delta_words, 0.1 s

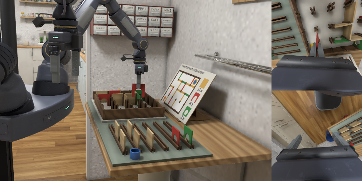R -193 140 774, 0 100 0, 22 0 98, 110. L 26 306 1439, 0 100 -1, -1 1 100, 5. Base. Camera 1265, 1 22 97, 100 -4 0

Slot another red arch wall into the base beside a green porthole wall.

R right 0 L left 14 down 1 away 51 ccw 8 close 5 B500500500
